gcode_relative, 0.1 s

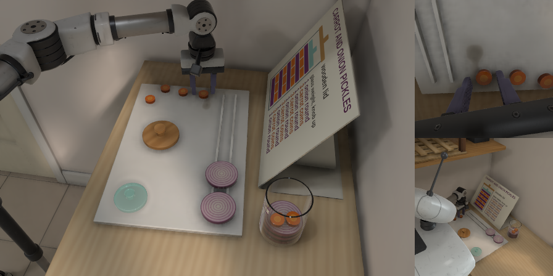R 630 517 38, 1 1 -100, -98 -22 -1, 42. Base. Camera 765 -260 717, -11 66 -75, 99 15 -1

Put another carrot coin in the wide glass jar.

G91 G1 X-0.2 Y-0.6 Z-1.1
